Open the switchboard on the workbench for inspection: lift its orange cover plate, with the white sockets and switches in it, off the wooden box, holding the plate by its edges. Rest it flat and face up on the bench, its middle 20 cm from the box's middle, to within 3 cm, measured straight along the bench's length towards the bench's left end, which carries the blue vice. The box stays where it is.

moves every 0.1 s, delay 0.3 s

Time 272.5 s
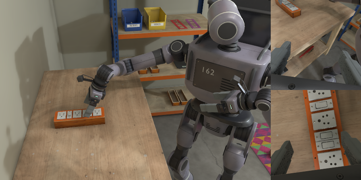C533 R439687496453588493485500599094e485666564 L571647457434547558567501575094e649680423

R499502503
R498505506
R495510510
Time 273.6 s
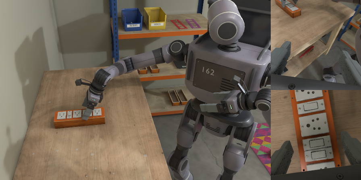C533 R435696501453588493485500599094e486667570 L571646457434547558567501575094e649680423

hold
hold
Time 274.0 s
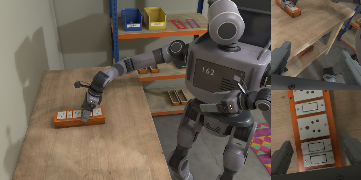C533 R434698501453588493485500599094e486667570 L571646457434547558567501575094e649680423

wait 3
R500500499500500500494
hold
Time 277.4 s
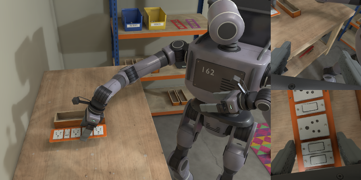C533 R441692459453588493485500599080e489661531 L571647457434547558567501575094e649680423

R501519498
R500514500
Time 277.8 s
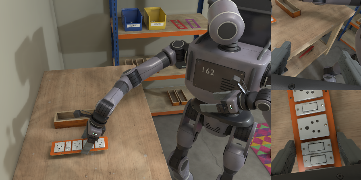C533 R442702452453588493485500599080e493661523 L571647457434547558567501575094e649680423

hold
hold
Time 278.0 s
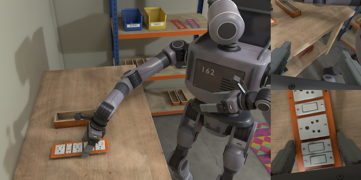C533 R442705452453588493485500599080e494662523 L571647457434547558567501575094e649680423

R500505500500500500514
hold
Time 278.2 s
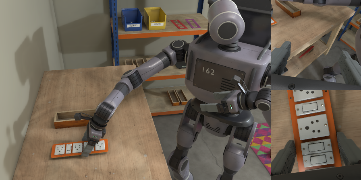C533 R442705452453588493485500599080e494662523 L571646457434547558567502575094e649680423

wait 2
R500500500
R502496501
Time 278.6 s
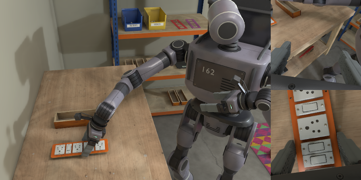C533 R442705452452588493485500599080e494662523 L571646457434547558567502575094e649680423

R504492501
R507486501
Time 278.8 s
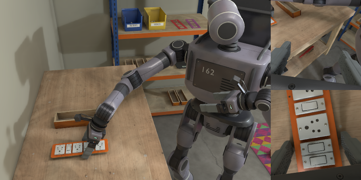C533 R442706452453588493485500599094e494663523 L571647457434547558567501575094e649680423

R511478502
R513470502
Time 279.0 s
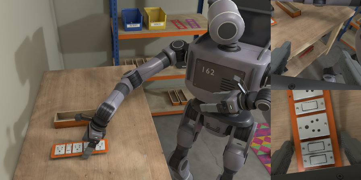C533 R442705452453588493485500599094e494663523 L571646457434547558567501575094e649680423

R515466502
R514469502
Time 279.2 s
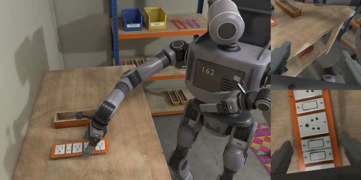C533 R444703452453588493485500599094e493662524 L571646457434547558567501575094e649680423

R511475502e495486503
R508483501
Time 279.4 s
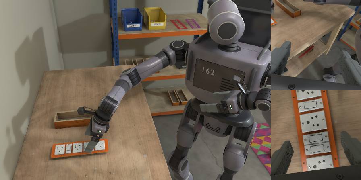C533 R447696453452588493485500599094e492660525 L571646457434547558567502575094e649680423

R505490501
R502496500
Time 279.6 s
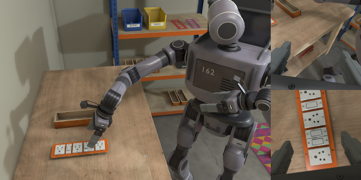C533 R450689453452588493485500599094e491658526 L571646457434547558567502575094e649680423

hold
hold
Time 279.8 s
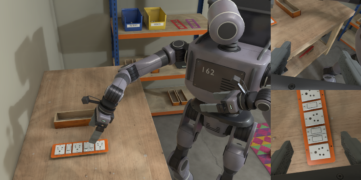C533 R452685453452588493485500599094e490655526 L571647457434547558567501575094e649680423

hold
hold
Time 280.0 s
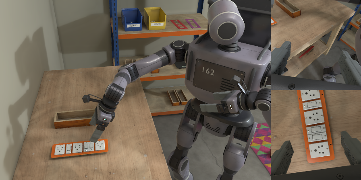C533 R453684454453588493485500599094e490655526 L571646457434547558567501575094e649680423

hold
hold
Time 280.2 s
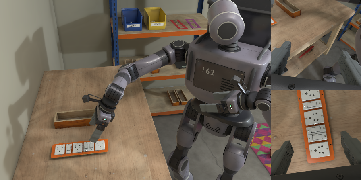C533 R453684454453588493485500599094e490655526 L571646457434547558567501575094e649680423

hold
hold
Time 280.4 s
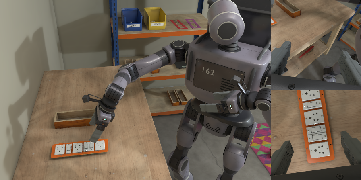C533 R453684454453588493485500599094e490655526 L571646457434547558567502575094e649680423

hold
hold
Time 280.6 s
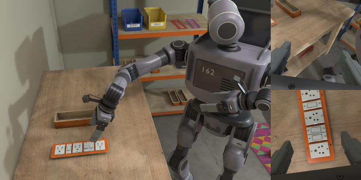C533 R453684454453588493485500599094e490655526 L571646457434547558567502575094e649680423

hold
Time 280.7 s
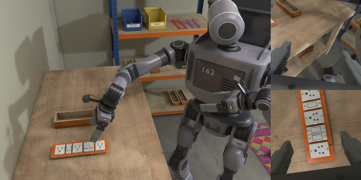C533 R453684453453588493485500599094e490655526 L571646457434547558567502575094e649680423

hold
hold
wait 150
done
